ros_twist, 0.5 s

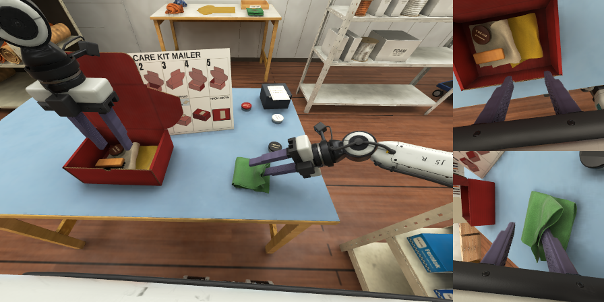R 444 -80 52, 12 81 -57, -8 -57 -82, 50. L 418 310 172, 0 0 -100, 0 -100 0, 58. Base. Head 3 50. Camera 146 4 491, 64 3 -77, 5 -100 0

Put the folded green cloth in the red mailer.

right_twist: {linear: {x: -0.004, y: -0.030, z: 0.001}, angular: {x: -0.41, y: 0.05, z: 0.00}}
right_gripper: {position: 0.061}
left_twist: {linear: {x: 0.000, y: 0.000, z: 0.000}, angular: {x: 0.00, y: 0.00, z: 0.00}}
left_gripper: {position: 0.058}
cmd_vel: {linear: {x: 0.000, y: 0.000}, angular: {z: 0.000}}
head: {pan: 0.00, tilt: 0.00}
